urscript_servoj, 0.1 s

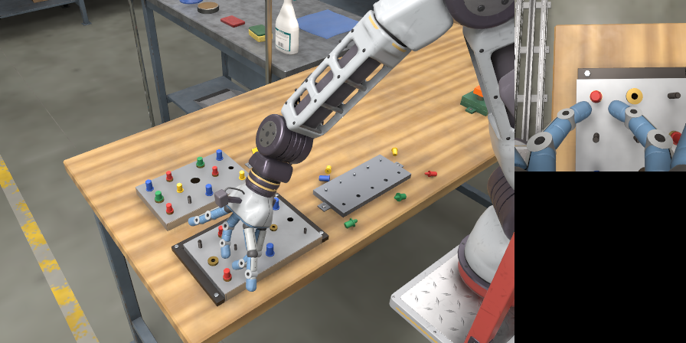R joints -47 21 122 65 25 -11, 598 463 79, 0 55 -83, 100 1 0, 126, tips 18 -96 134, 18 100 131, -18 16 148, -18 -17 147. Torso joints 383. Camera 72 761 757, 64 -46 -62, -59 -80 -2
servoj([-0.8140, 0.3640, 2.1332, 1.1290, 0.4354, -0.1984])
rq_move(0)
set_thumb([0.018, -0.096, 0.134])
set_index([0.018, 0.100, 0.131])
set_middle([-0.018, 0.016, 0.148])
set_ring([-0.018, -0.017, 0.147])
set_torso([0.383])

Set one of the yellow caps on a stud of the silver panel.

servoj([-0.6863, 0.3160, 2.1583, 1.0680, 0.5628, -0.3054])
set_thumb([0.018, -0.097, 0.134])
set_index([0.018, 0.104, 0.128])
set_middle([-0.018, 0.018, 0.147])
set_ring([-0.018, -0.018, 0.148])
